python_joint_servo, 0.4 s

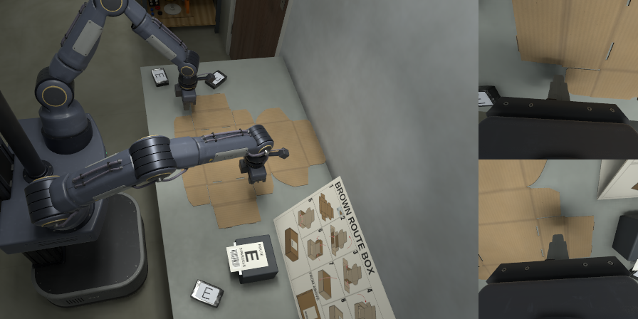R joints -8 55 1 56 -22 69 15, 640 -156 109, 6 0 -100, 1 -100 0, 0. L joints 4 39 2 97 -29 49 18, 484 237 36, -4 0 -100, 1 -100 0, 0. Torso joints 480. Base. Camera 341 -722 1177, 21 51 -84, 97 -22 12
right.servo_j([-0.133, 0.957, 0.010, 0.984, -0.391, 1.205, 0.261])
right.gripper.move(0.000)
left.servo_j([0.074, 0.676, 0.030, 1.692, -0.501, 0.858, 0.310])
left.gripper.move(0.000)
torso.move(0.480)
base.move(0.000, 0.000, 0.000)

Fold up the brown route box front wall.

right.servo_j([-0.039, 1.170, 0.007, 0.755, -0.390, 1.166, 0.155])
left.servo_j([0.075, 0.674, 0.028, 1.696, -0.503, 0.846, 0.311])
